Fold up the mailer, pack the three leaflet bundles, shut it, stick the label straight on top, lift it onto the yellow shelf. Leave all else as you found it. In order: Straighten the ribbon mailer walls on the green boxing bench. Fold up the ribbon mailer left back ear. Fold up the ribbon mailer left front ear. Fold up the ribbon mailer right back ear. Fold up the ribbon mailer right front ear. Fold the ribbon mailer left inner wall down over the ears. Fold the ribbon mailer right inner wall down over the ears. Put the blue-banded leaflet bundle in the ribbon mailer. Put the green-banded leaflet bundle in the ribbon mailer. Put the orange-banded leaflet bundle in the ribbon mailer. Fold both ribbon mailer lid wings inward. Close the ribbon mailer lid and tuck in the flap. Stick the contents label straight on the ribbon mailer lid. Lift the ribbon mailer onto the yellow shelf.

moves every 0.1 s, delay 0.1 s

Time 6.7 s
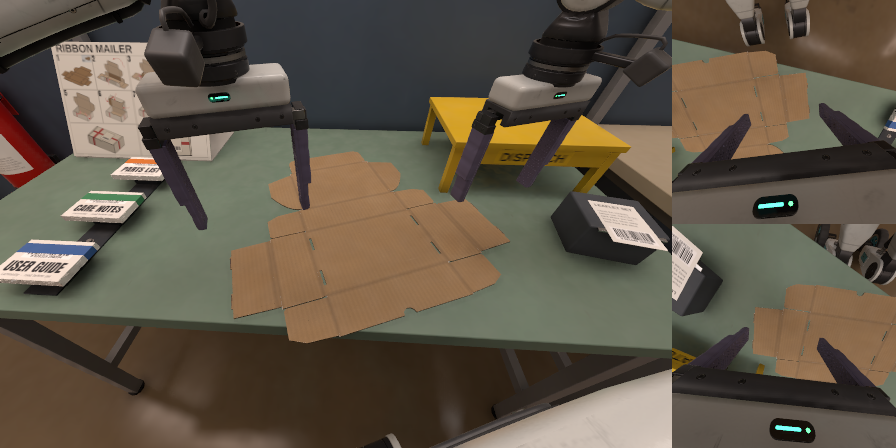C545 R568569340500600500405500469128e615498281 L472562316500600500405500469128e415516272 E483544

hold
R500498500 L500498500
R500494500e500494500 L500494500e500494500
R500488500e500488500 L500488500e500488500
R500483500e500482500 L500483500e500483500
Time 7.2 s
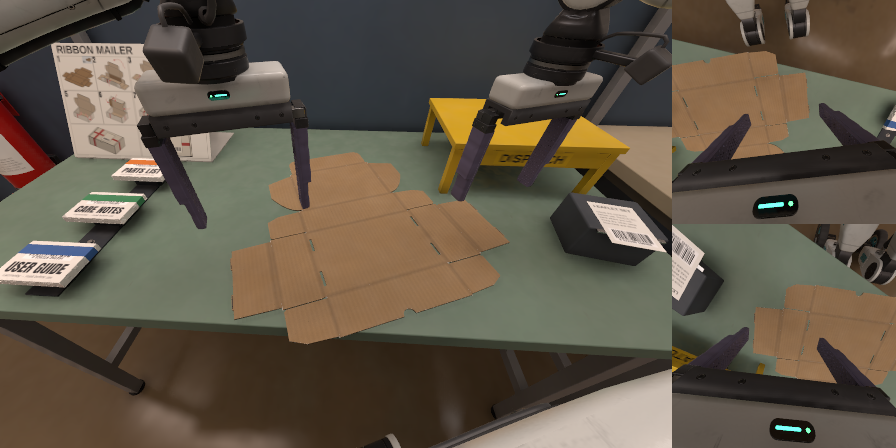C545 R568569340500600500405500469128e615499281 L472562316500600500405500469128e415516272 E483544

R500479500e500480500 L500479500e500479500
R500474500e499477499 L500474500e501476500
R500475500e499478499 L500475500e501477500
R500479500e500480500 L500480500e500480500
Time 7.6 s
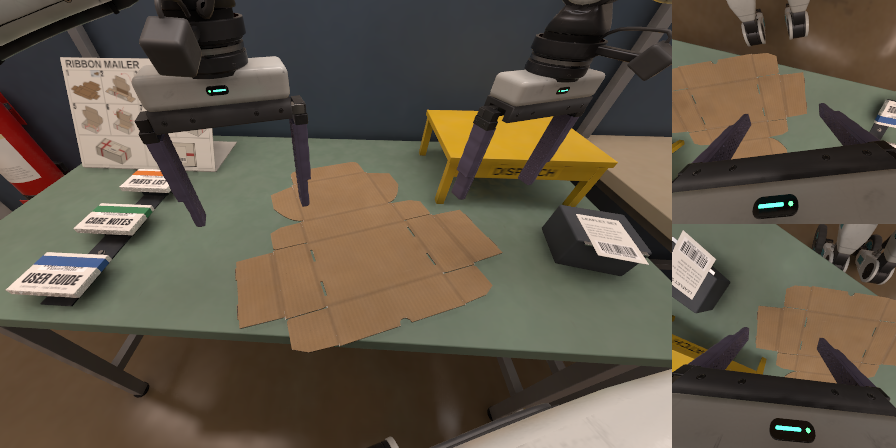C545 R568567340500600500405500469128e614499281 L472560316500600500405500469128e415516272 E483544

R500481500e500481500 L500482500e500481500
R500482500e500481500 L500482500e500482500
R500481500e500481500 L500480500e500481500
R500481500e500481501 L500481500e500481500
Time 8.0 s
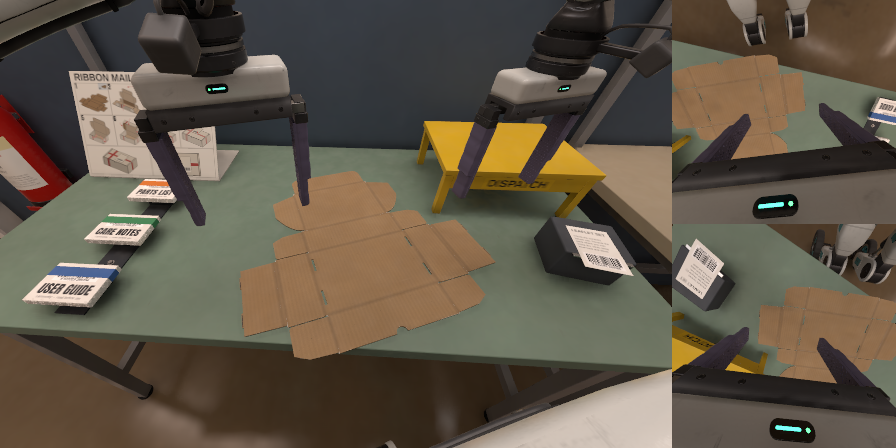C545 R568567340500600500405500469128e614499281 L472560316500600500405500469128e415516272 E483544

R500481500e500480500 L500480500e500480500
R500481500e500480500 L500481500e499481500
R500481500e500480500 L500481500e499480500
R500479500e500480500 L500479500e500479500
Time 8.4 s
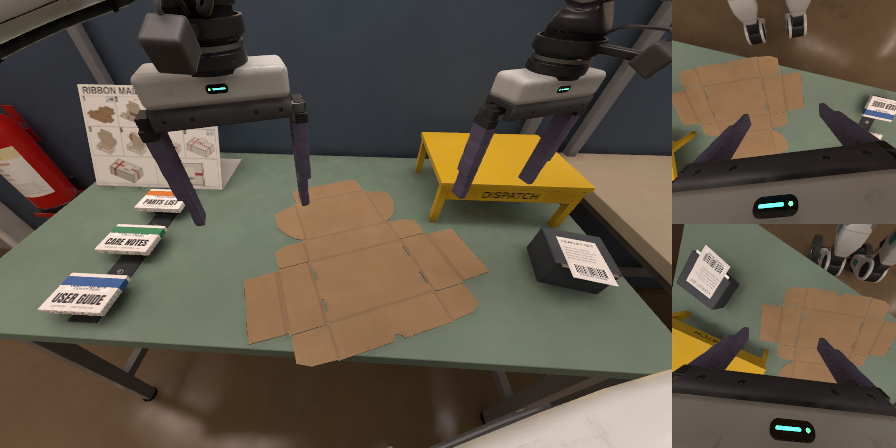C545 R568567340500600500405500469128e614499281 L472560316500600500405500469128e415516272 E483544

R500479500e500480500 L500479500e500480500
R500480500e500480500 L500480500e500480500
R500481500e500480500 L500481500e500480500
R500481500e500480500 L500481500e500480500
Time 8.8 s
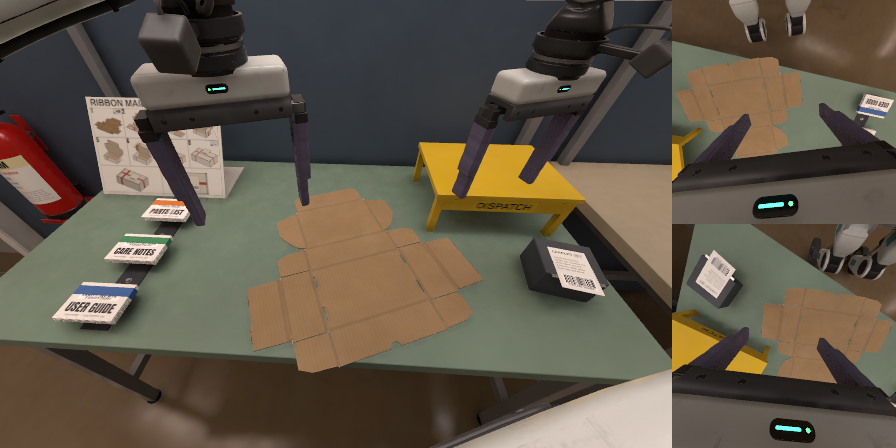C545 R568567340500600500405500469128e614499281 L472560316500600500405500469128e415516272 E483544

R500481500e500480500 L500481500e499481500
R500484500e501481501 L500484500e499482500
R500490500e501486501 L500490500e498487500
R500496500 L500496500
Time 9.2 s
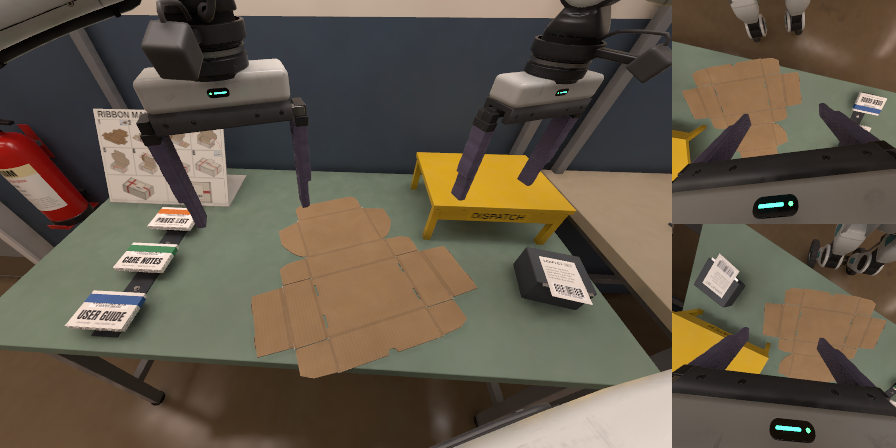C545 R568569340500600500405500469128e615499281 L472562316500600500405500469128e415516272 E483544

hold
hold
hold
hold
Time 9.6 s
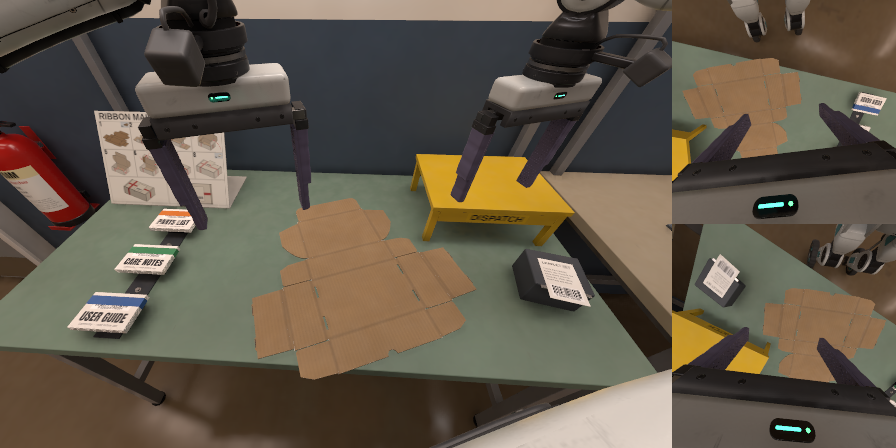C545 R568569340500600500405500469128e615498281 L472562316500600500405500469128e415516272 E483544

hold
B498500492
B493500477
B488500460
R502499498 L502499499 B484501447
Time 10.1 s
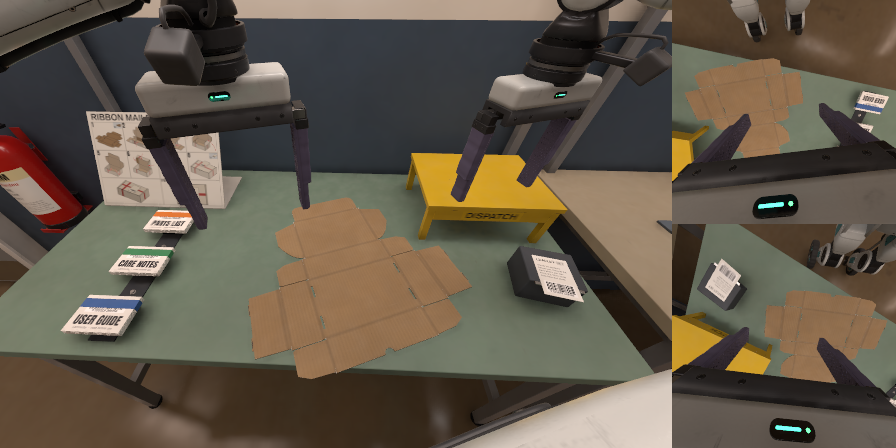C545 R568569340500600500405500469128e615498281 L473562316500600500405500469128e416516271 E483544

R502499499 B481501438
R501500499 L501500500 B480501434
B480501436
B482501442
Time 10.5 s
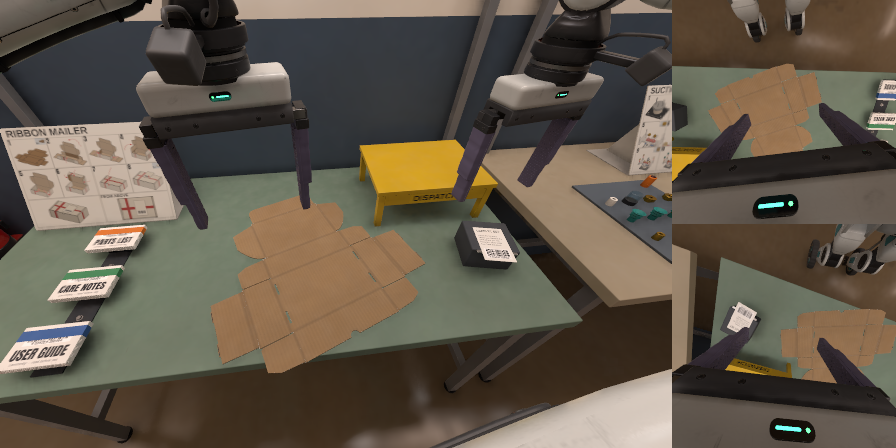C545 R568569340500600500405500469128e615498281 L473562316500600500405500469128e415516272 E483544

B485501452
L498500500 B490501466
R498500501 B496500484
R497500502 L498500501
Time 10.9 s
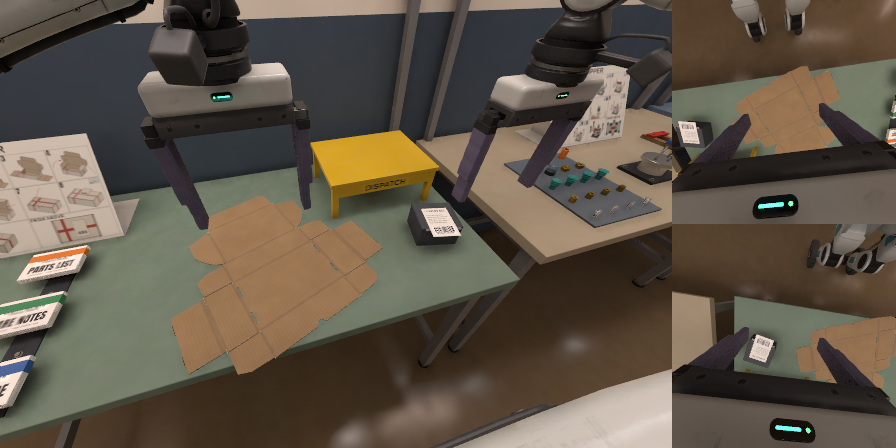C545 R568569340499600500405500469128e615499281 L473562316500600500405500469128e415516272 E483544

R498500502
L499500500
hold
hold
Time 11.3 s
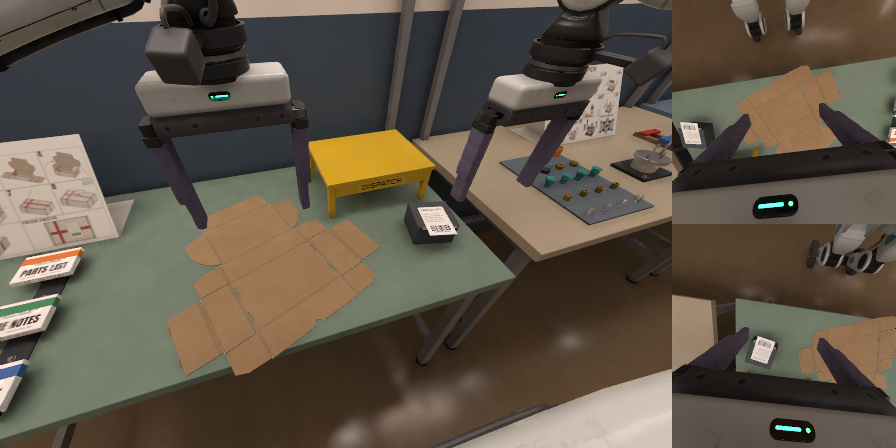C545 R568569340500600500405500469128e615498281 L472562316500600500405500469128e415516272 E483544

hold
hold
E512504
E535511
E558519
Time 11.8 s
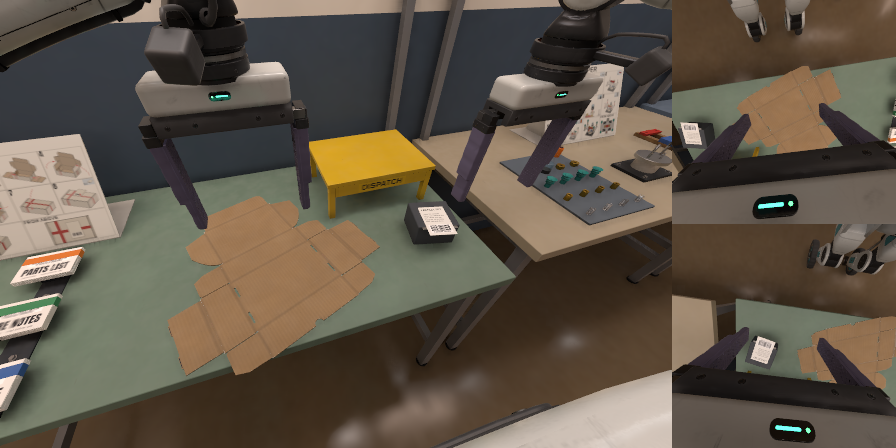C545 R569569339500600500405500470128e615498280 L473562316500600500405500470128e415516273 E483544

E567521
E552517
hold
hold
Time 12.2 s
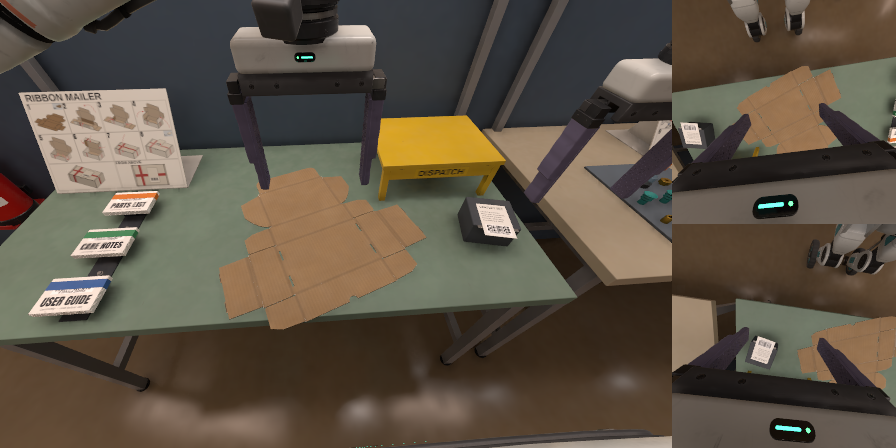C550 R594567321500600500400500494128e624496252 L496560321500600500400500494128e429514293 E498549

hold
hold
hold
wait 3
L502501499499499499500
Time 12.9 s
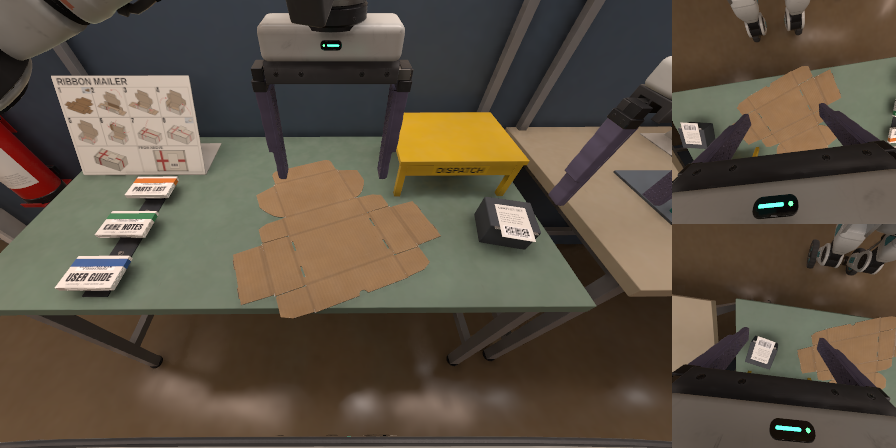C551 R598567317500600500400500498128e625496247 L499560322500600500400500498128e432514297 E500550

L504501497498497497500
L507502495497495495500
L510503493496493494500e495503500
L512503491494490493500e495503500
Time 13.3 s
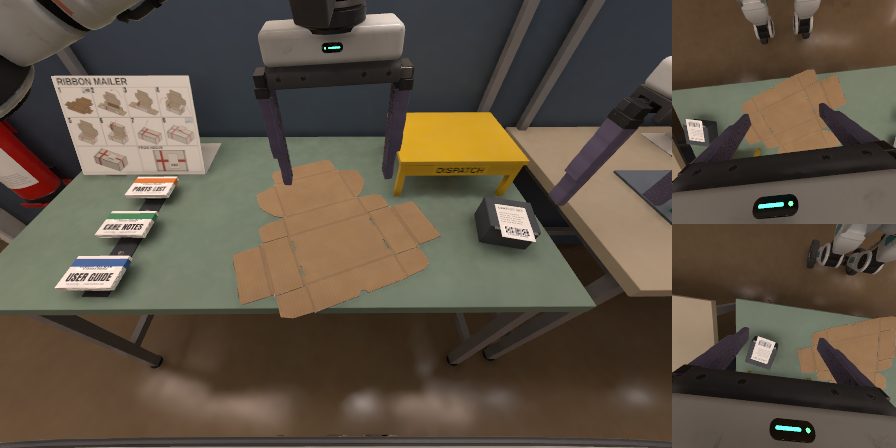C551 R598567317500600500400500498128e625496247 L502560320505600497400505493128e431515297 E500550

L515502489492488491500e492505500
L517501487491487490500e493507501
L519499485489484489500e492508501
L522497484486482488500e489509500
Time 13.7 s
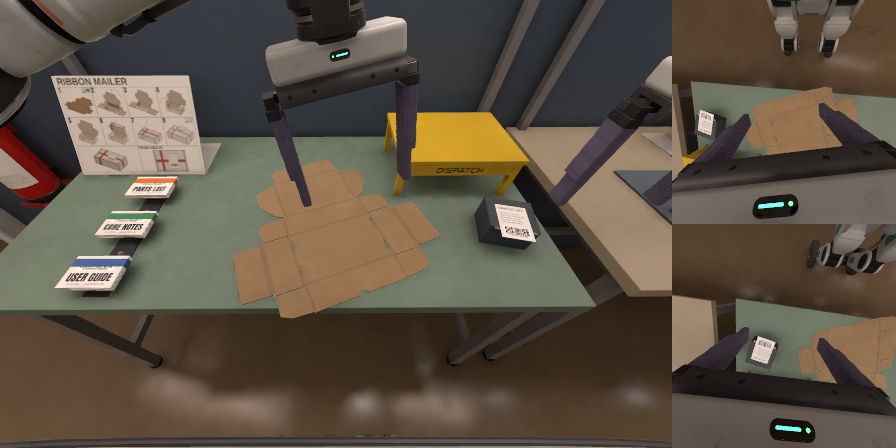C551 R598567317500600500400500498128e625496247 L509561315520597488405516473128e428517297 E500550

L523494483483480487500e488510500
L524491483480478487500e488512500
L524486483478477487500e486512499
L524481484474475488500e484513498
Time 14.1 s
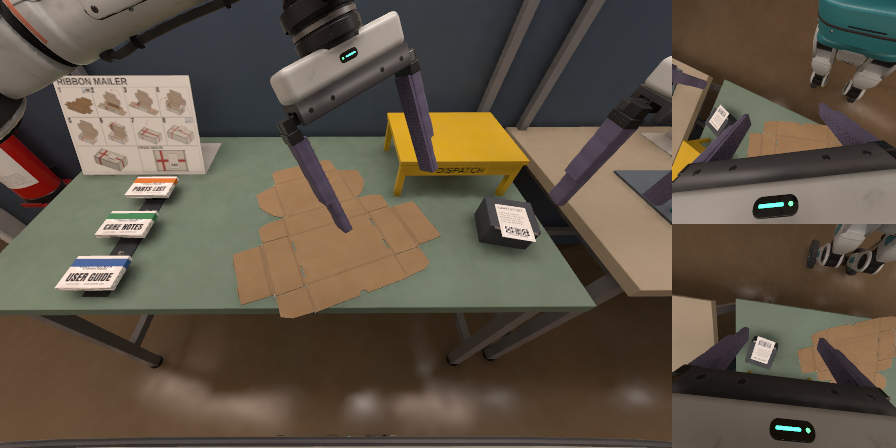C551 R598567317500600500400500498128e625496247 L519558308544586473423521440128e424521297 E500550

L524476486470474488500e485513498
L523471489467474489500
L520466494463473489500
L517462498459473490500
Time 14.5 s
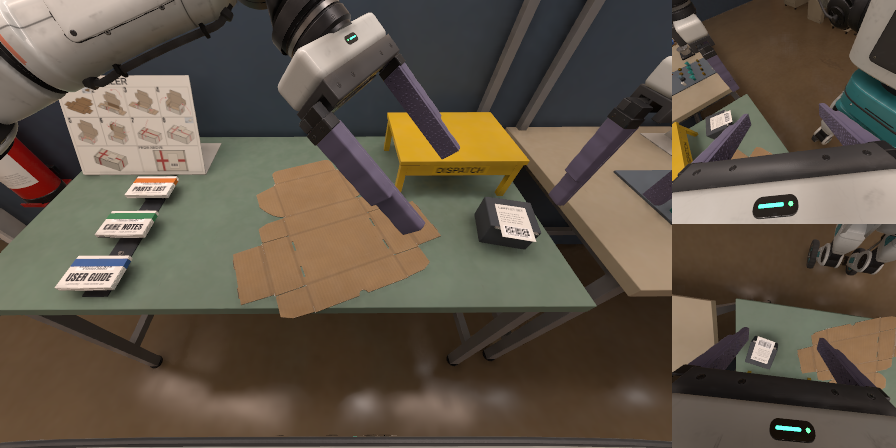C551 R598567317500600500400500498128e625496247 L529547302571560463456496410128e418526296 E500550

L512460505455474491500e483515495
L508459512452475491500
L504459520449477491500
L498460527446479491500
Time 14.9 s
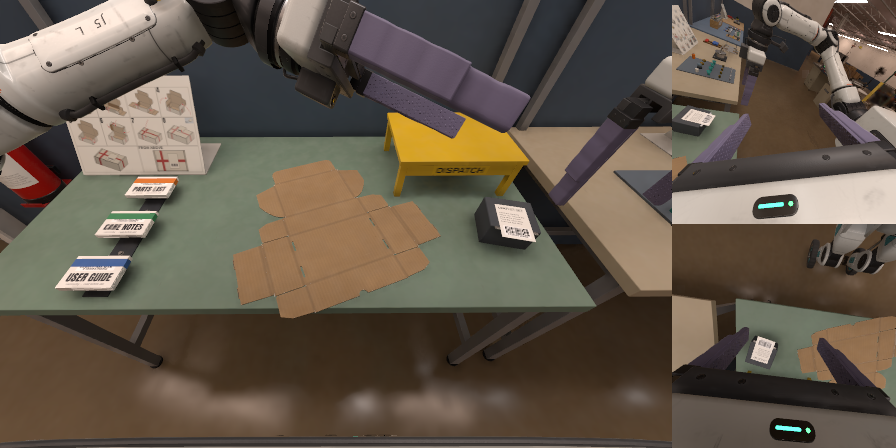C551 R598567317500600500400500498128e625496247 L534529306592522467487439422128e410533294 E500550

L492463535443481491500
L487469541441483491500
L482476547440484490500
L476485551439486488500
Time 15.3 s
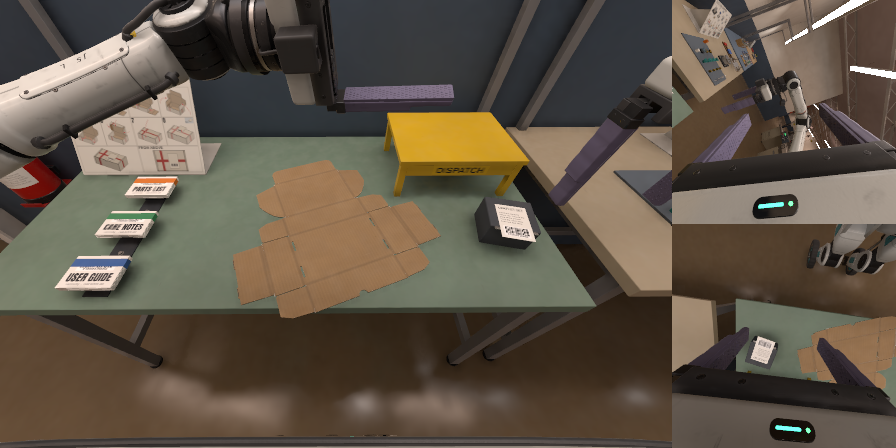C551 R598567317500600500400500498128e625496247 L530514322599488491487401494128e402539290 E500550

L471495554438488486500e483518487
L468505555438489484500e485519487
L465515553439489483500e484513486
L462525550440489482500e484511485
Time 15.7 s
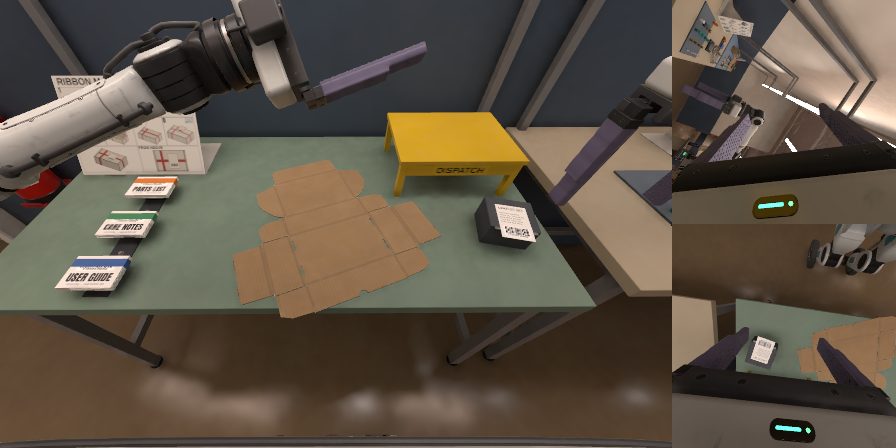C551 R598567317500600500400500498128e625496247 L516513345592474529461440570128e395545284 E500550

L460534546442490480500
L460542540444489479500
L460550532445488479500
L461555523447488479500e487507485
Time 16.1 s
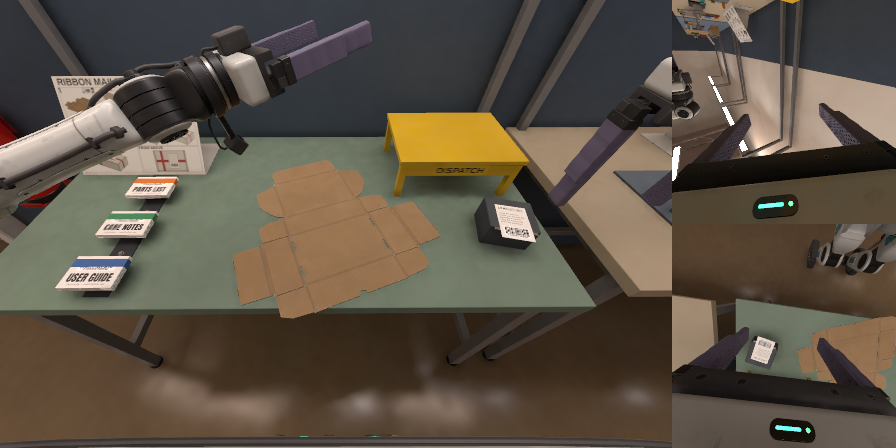C551 R598567317500600500400500498128e625496247 L499530364578487561443527578128e388550277 E500550

L462558516450487479500e487504485
L464560509453485479500e489504486
L466560500455484480500e490505486
L468558493457484482500e490504486
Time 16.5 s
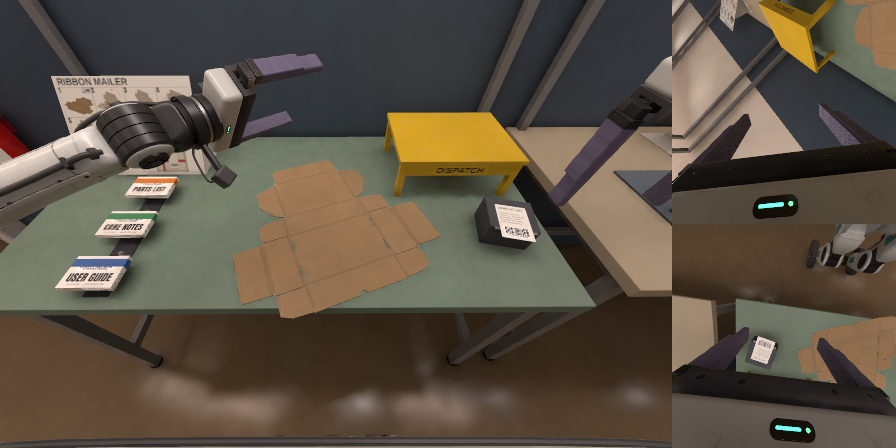C551 R598567317500600500400500498128e625496247 L482556369563516576453586521128e383553271 E500550

L470555488460483483500e491500488
L470551485463482484500
L470546483465482485500
L471539482467482486500
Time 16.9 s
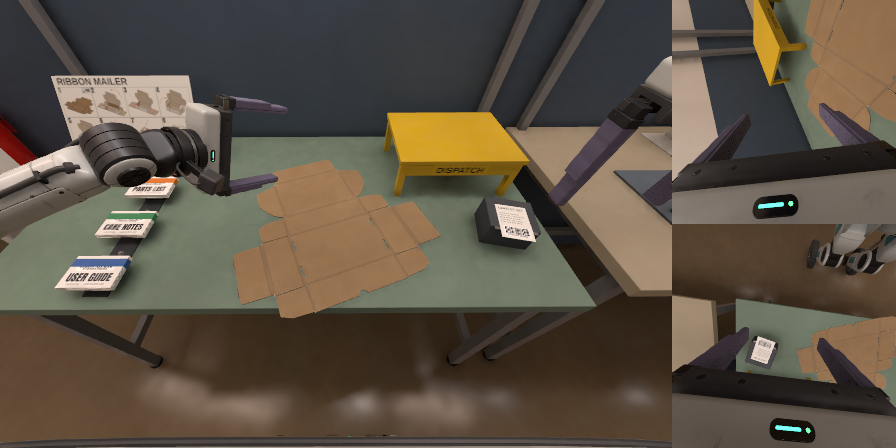C551 R598567317500600500400500498128e625496247 L469579363552545573481589458128e379554264 E500550

L472533481469482487500
L475528480472483489500
L480523480476484491500
L483519481479486492500
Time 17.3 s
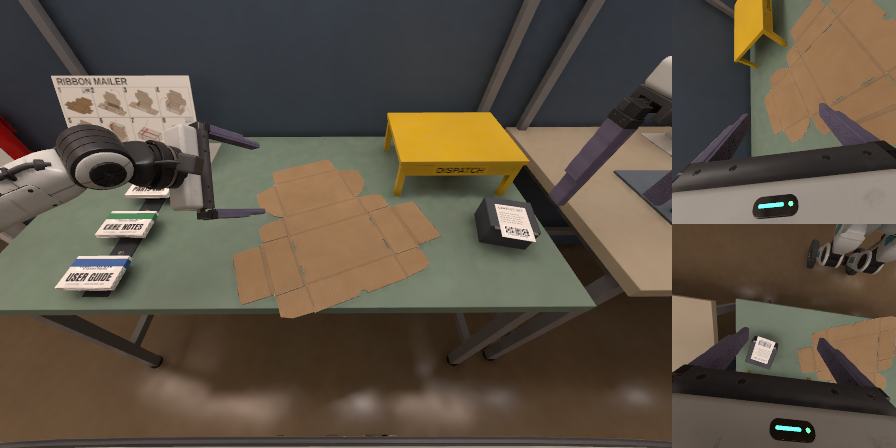C551 R598567317500600500400500498128e625496247 L457593355545566561513562423128e376554260 E500550

L487515482483489493500
L489511485486491495500
L492508488489493496500
L495505492492495497500
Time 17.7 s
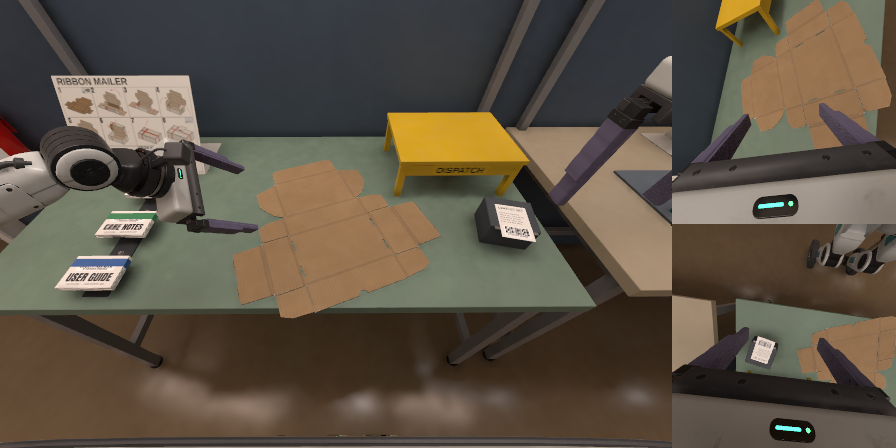C551 R598567317500600500400500498128e625496247 L452599347543575551532540414128e374553257 E500550

L497503495495497499500
L499501498
hold
hold
hold
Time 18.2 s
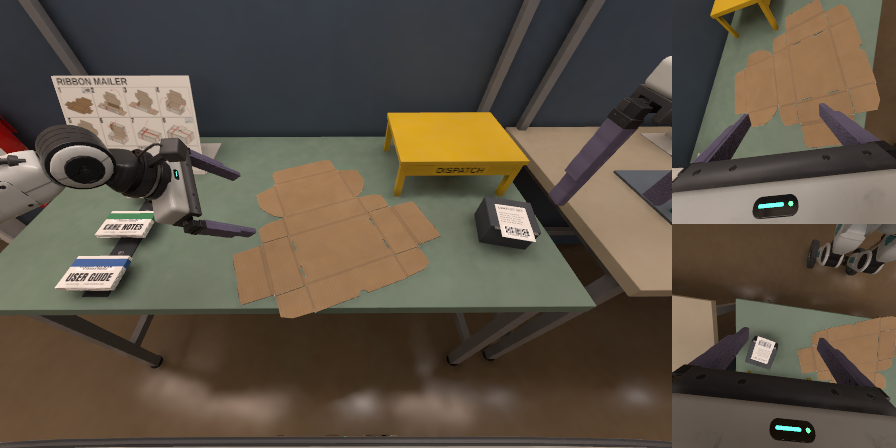C551 R598567317500600500400500498128e625496247 L451600345542577548536534413128e374553256 E500550

R503500500500501500500
R507500501501504501500
R512500501503507501500
R517500501504509502500
R521501501504511502500e509509486
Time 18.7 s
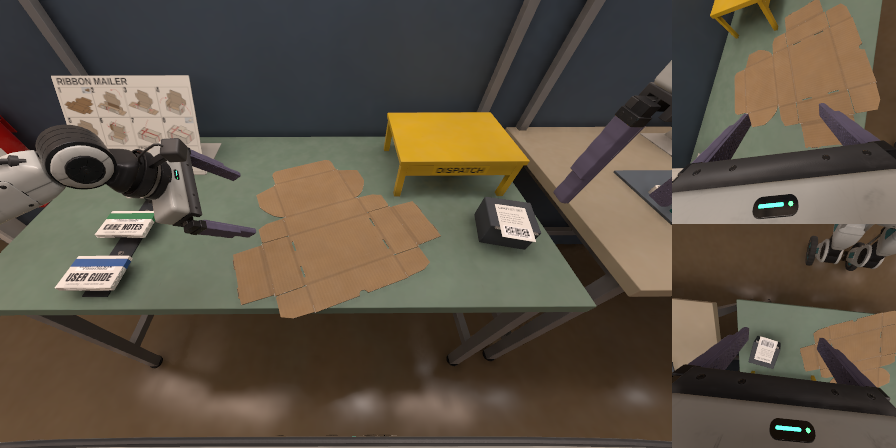C551 R600567317499600502400499504128e627498245 L451600345542577548536534413128e374553256 E500550

R525502502504514503500e509510485
R528504502505516504500e511515483
R529508501505517505500e512520481
R529511501505518506500e513525481
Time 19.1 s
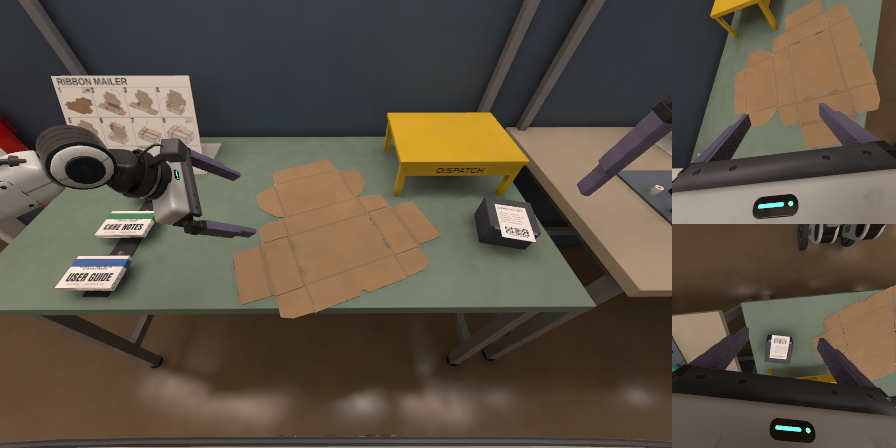C551 R611568318495599509403493524128e632503238 L451600345542577548536534413128e374553256 E500550

R527515501505519507500e513529483
R524520503505520508500e512533485
R520525505504520509500e510537489
R514529508503519510500
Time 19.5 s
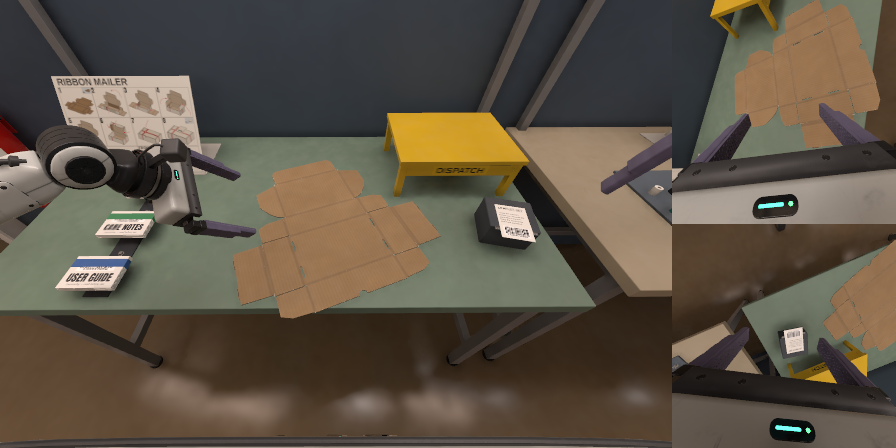C551 R623574319488597520415479549128e637516231 L451600345542577548536534413128e374553256 E500550

R505533512502517511500e506541500
R496534518502515511500e503542506 Le499502501
R486535523502514511500e500543512
R477535528500512511500e496543520
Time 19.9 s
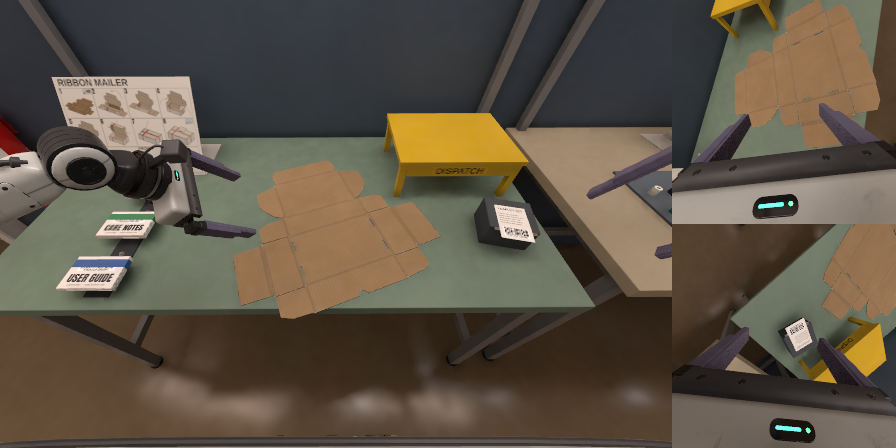C551 R625588324477593528436464568128e640534231 L451600345542577548536534413128e374553256 E500550

R467529535501509510500e493536527
R458525538500507509500e489532532
R451520540500505508500e486527537
R445512542501503506500e483521540
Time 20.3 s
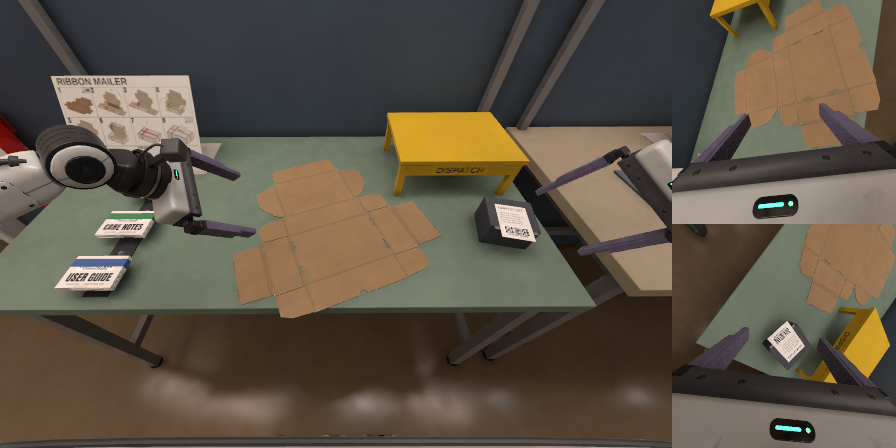C551 R611601338467589531453456577128e636551243 L451600345542577548536534413128e374553256 E500550

R441506542e480515542
R440502539500501501500e477508544
R442502534498502499500e475501544
R446502528497504496500e473496543
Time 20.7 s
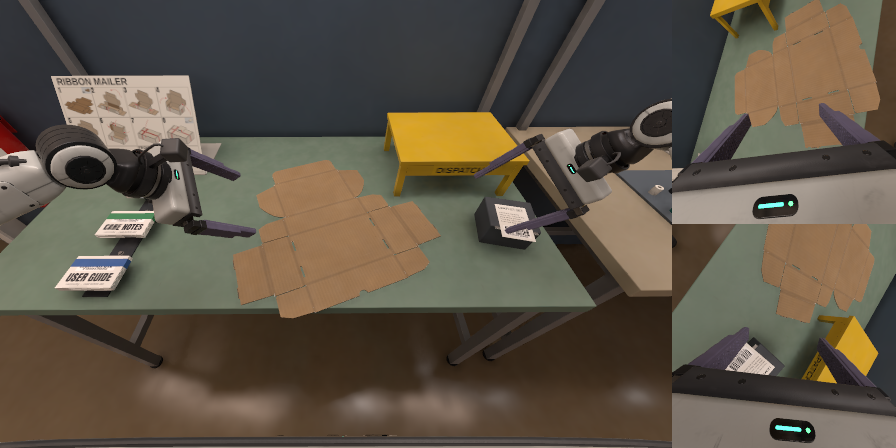C551 R586605356463587532458454578128e627558262 L451600345542577548536534413128e374553256 E500550

R451500524496505493500e472490540
R458497521497505492500e471486538
R465493519498506490500e471484533
R471490517500507489500e471481530
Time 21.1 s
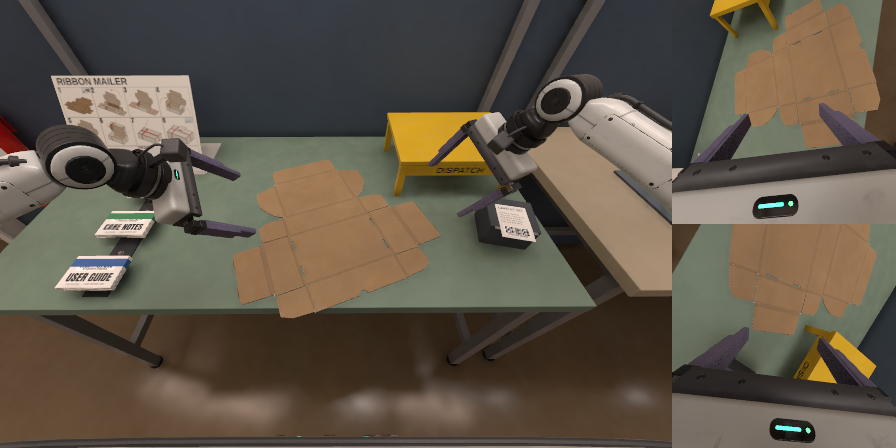C551 R564605366473592529459462583128e614554280 L451600345542577548536534413128e374553256 E500550

R477488517502507488500e473479525
R482486516503506489500e475481520
R486485514504505490500e478483516
R489485512505505491500e482483512
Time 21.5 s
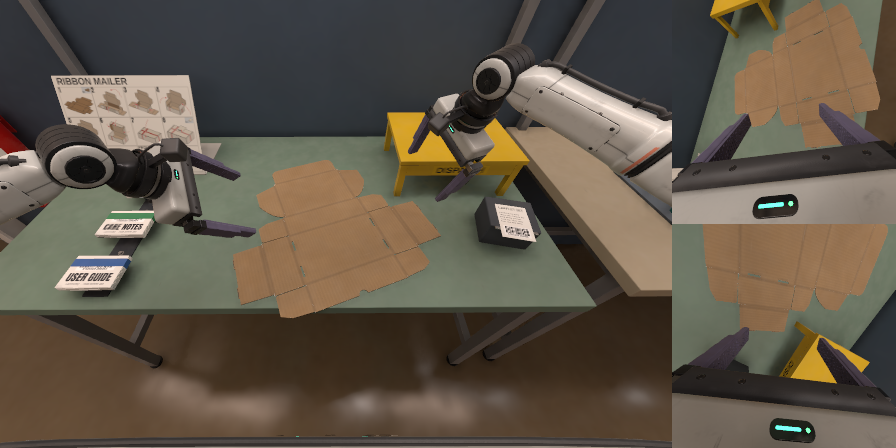C551 R553600374492594532462468587128e601546291 L451600345542577548536534413128e374553256 E500550

R492487509504504493500e485487509
R495489507503503495500e489490506
R497493505503502497500e493494504
R498496503502501498500e496497502
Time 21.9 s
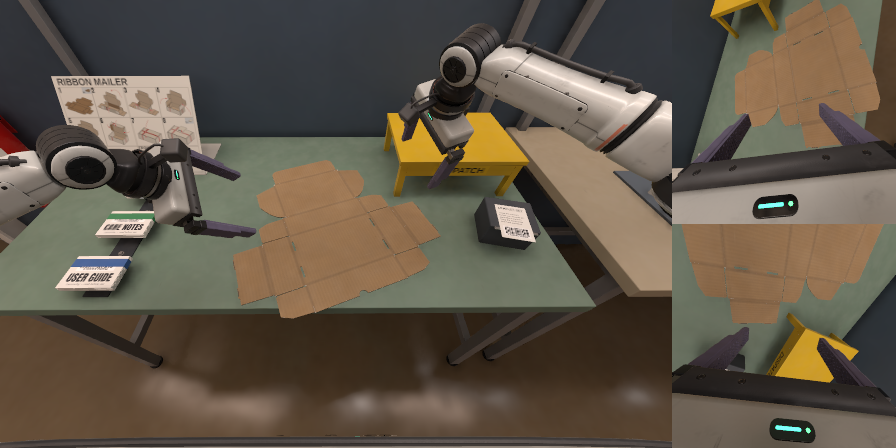C551 R549595378505593537464467587128e594540296 L451600345542577548536534413128e374553256 E500550

Re498499501
hold
hold
hold
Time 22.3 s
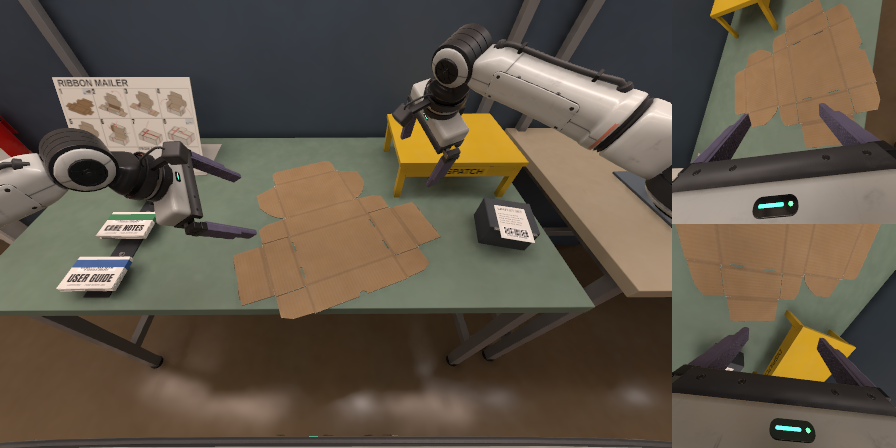C551 R549594379507592539464466587128e593540296 L451601345542577548536534413128e374553256 E500550

R499514503500500500460 L499511504500500500460
R498529505500500500460 L497522507500500500460
R497536506500500500460 L497527509500500500460
R498534507 L496526509500500500460
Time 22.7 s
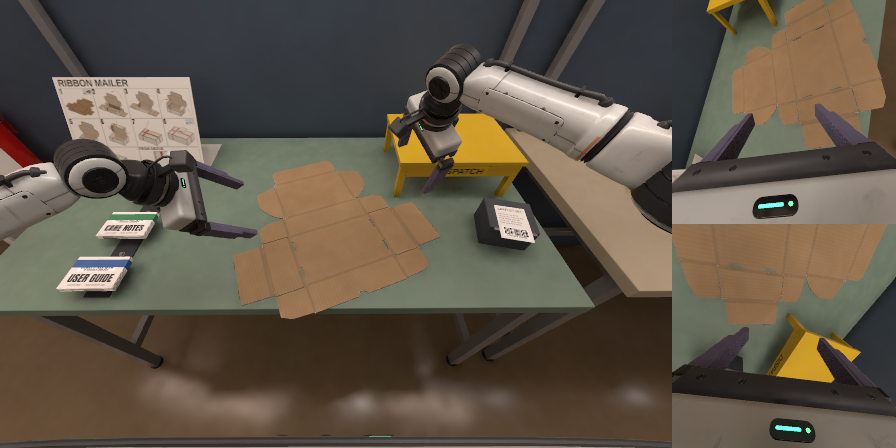C551 R548602380507592539464466587128e592543296 L450607347542577547536534413102e374555256 E500550

R497532507500500500460e491513502 L496525508501500500460
R497531508500500500460e489512503 L497524507501500500460
R496528509500500500460e488511502 L498523506500500500460
R497527509500500500460e487511502 L498521505500500500467
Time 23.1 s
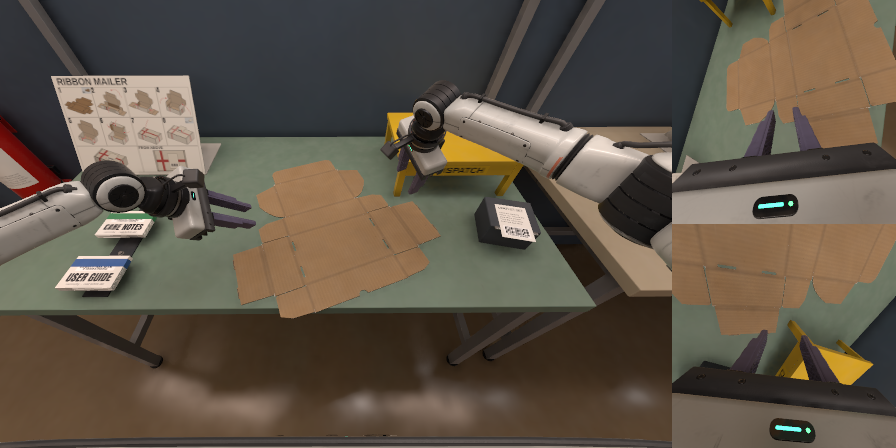C551 R547616383507592538464466587050e588548297 L449617351543577548535534413023e376559257 E500550

R496524510501500500460e485510503 L498520504
R495522511501500500479 L498519504
R495521511 L498518504
R495521512 L499519503
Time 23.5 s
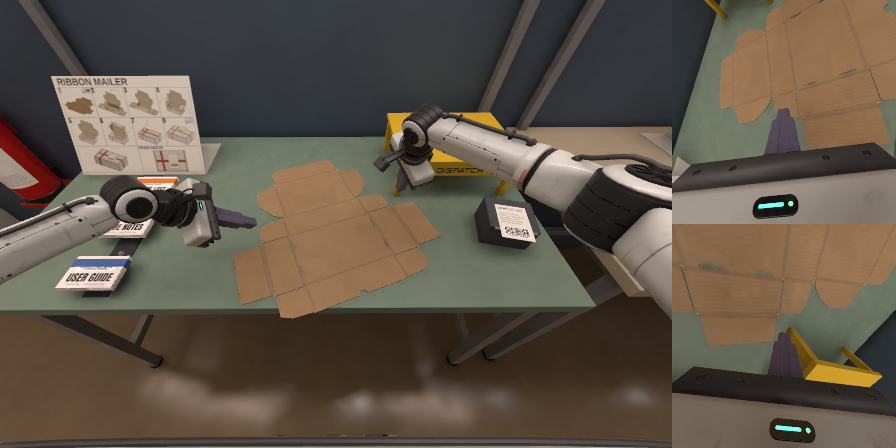C551 R545626388507592539464466587000e581553299 L448626353543577548535534413000e378562258 E500550

R495520512 L499519503
R495518511 L498517503
R497511507 L499511502
L500504500
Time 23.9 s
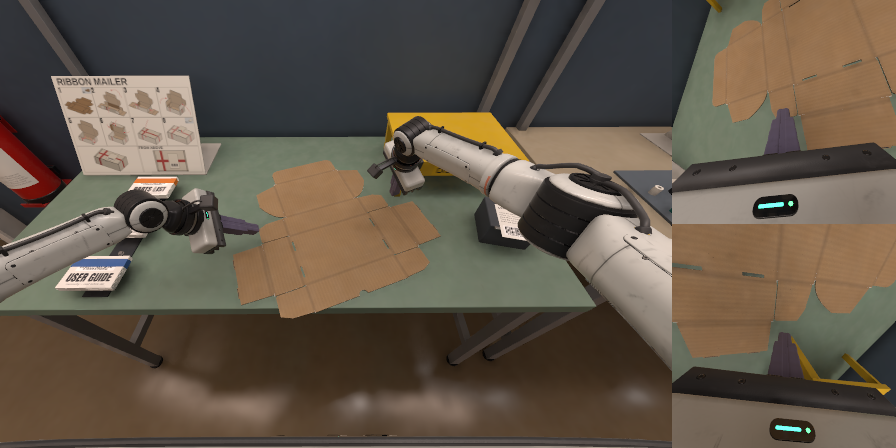C551 R543634392507592538464466587000e570557299 L447633354543577548535534413000e380566259 E500550

hold
hold
R500514500 L500513500
R500526500 L500526500
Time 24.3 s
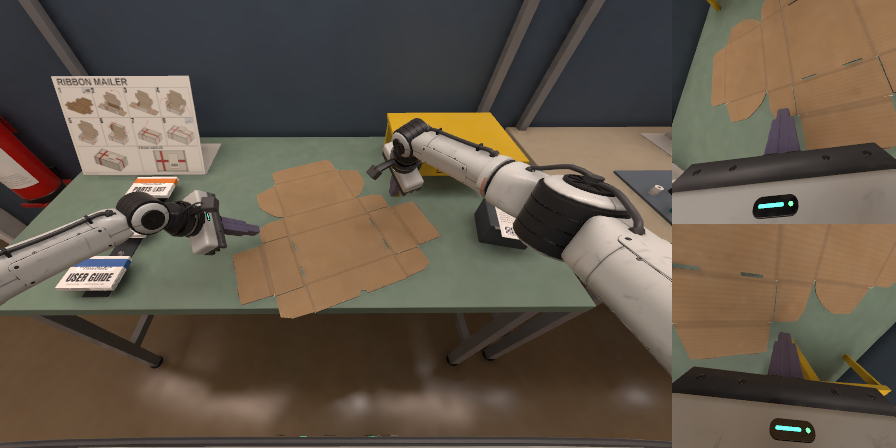C551 R543635393507592539464466587000e568557299 L447634354543577548536535413000e380566259 E500550

R500524500 L500525500
R500514499 L500515499
R502507493 L501506494
R504503486500501500500 L503502490500501500500
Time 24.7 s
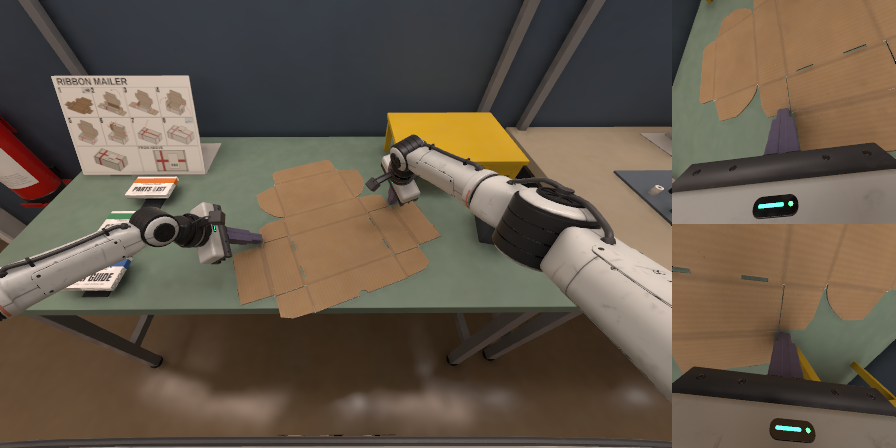C551 R543644393507592539464465587000e563561298 L447643354543577548535535413000e382570259 E500550

R507503475499504500500 L503502488499504500500
R508503466498506500500e542500493 L503502488499506500500e496495499
R508503463499507500500e539497492 L502502488499507500500
R507503463499508500500e532500490 L501502489499508500500
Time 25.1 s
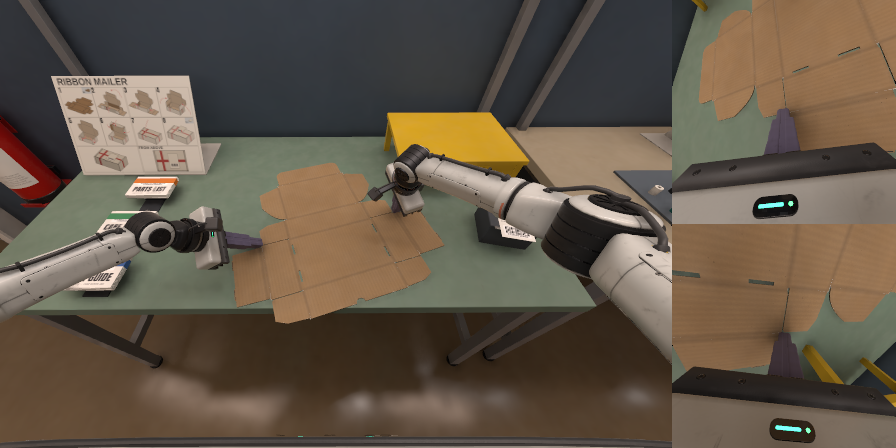C551 R545643382509591540470465589000e578562296 L448643349545576546530535411000e381569257 E500550

R506503462498508500500e526502490 L501502489499507500500
R506503462498507500500e523502490 L501502489499507500500
R506503463498507500500e521502490 L502502488499508500500
R507503463498507500500e519502490 L501502489500508501500
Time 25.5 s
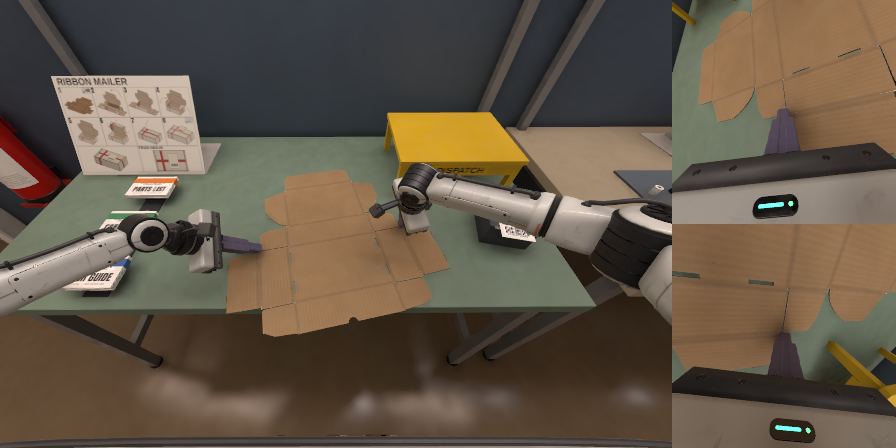C551 R548643367513591539480464591000e591562292 L449643345550576540521535408000e379568256 E500550

R507503463498507500500e518501490 L501502489499507501500
R508503462498508500500 L501502488499507500500
R507503463498508500500 L501502489499508500500
R506503466498507500500 L501502490499507500500
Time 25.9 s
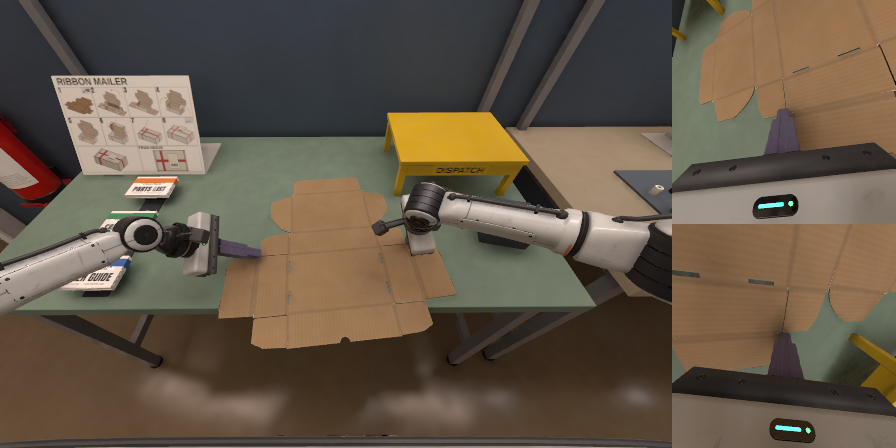C551 R551643352516591537490464593000e600562288 L449643341554576535511535407000e378567255 E500550

R505503473498505499500 L501502491499505500500
R504503480498504499500 L501502493499504501500
R503503484498503500500 L501502495499503501500
R502501486499502500540 L501501497499502500500
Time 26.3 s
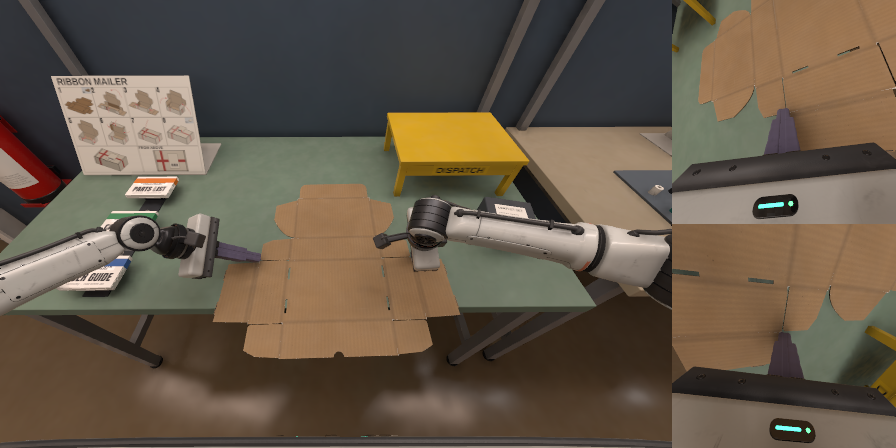C551 R553643343519592535496465594000e604564285 L450643338556577531503535406000e378567255 E500550

R500493491499501500540 L499493501
R495485496499499503540e506491500 L497484508498499497500
R486485490499495515540e523489486 L490483522495492487500
R477490477499491527540e539493467 L485489531491486478500
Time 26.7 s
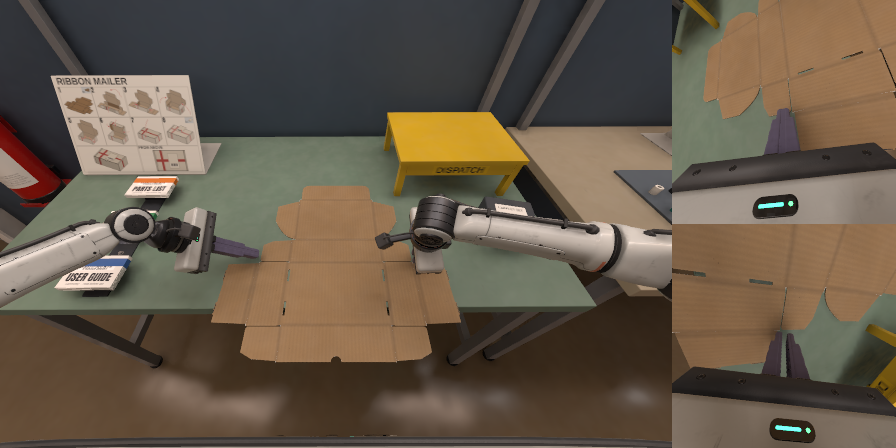C551 R551639339514593534497466594019e606562284 L449638340559575529506532406000e378566255 E500550

R471493470499489533534e544495456 L487494535490485475500
R468494468499488535500e538495455 L492498536491486478500
R467494467498488535500 L500503535493489483500
R468494467498488535500 L507505533495492488500
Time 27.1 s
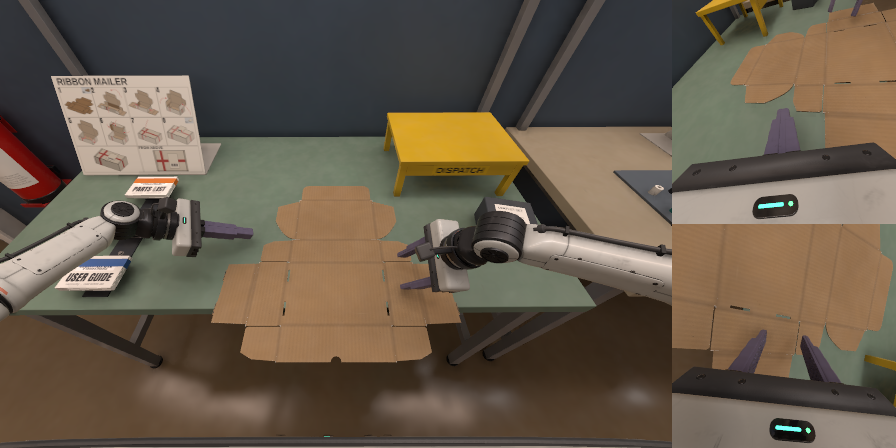C551 R539637325465589529498468595064e623560268 L444637355576556534534512407000e385574260 E500550

R471494471499489532500e514505470 L510506530497493491500
R476495476500491528500e506515474 L509506527497494492500
R478497479500492525500e500524476 L507505521497495494500
R481501482500493523500 L504503511
